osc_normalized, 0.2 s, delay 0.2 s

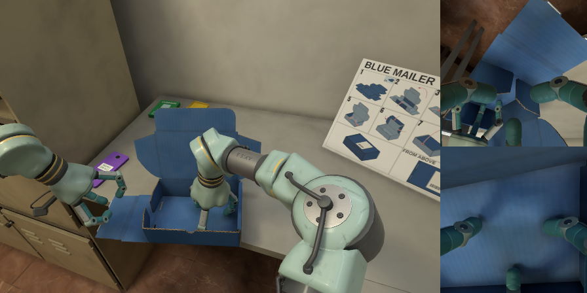R 523 -25 20, 3 11 -99, -42 -90 -11, 75, tips 0 -47 146, 38 22 145, -40 23 147. L 424 180 103, 30 -36 -89, 18 93 -32, 40, tips 0 28 133, 24 -14 133, -24 -14 133. Base. Camera 136 -226 615, 71 29 -64, 34 -94 -5

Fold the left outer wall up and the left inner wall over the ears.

[0.000, 0.000, 0.000, 0.000, 0.000, 0.000, -0.27, 0.000, 0.000, 0.000, 0.000, 0.000, 0.000, 0.000, 0.000, 0.000, -0.038, 0.114, -0.211, -0.011, 0.022, 0.038, 0.45, 0.000, 0.000, 0.000, 0.000, 0.000, 0.000, 0.000, 0.000, 0.000, 0.000, 0.000, 0.000]
